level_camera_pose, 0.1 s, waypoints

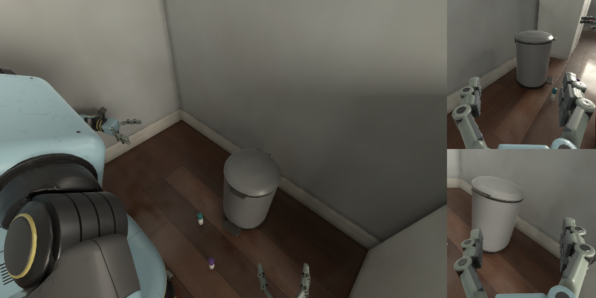R 183 661 158, 15 10 98, 94 -33 -11, 102. L -402 670 725, 98 7 -18, -18 4 -98, 104. Camera 1079, 1 73 68, 100 -2 0
R546665290515510598594467489102 L400668431598507482482504402104

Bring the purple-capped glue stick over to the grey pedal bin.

R537681295508530595598481498075 L399668431598507482482504402104
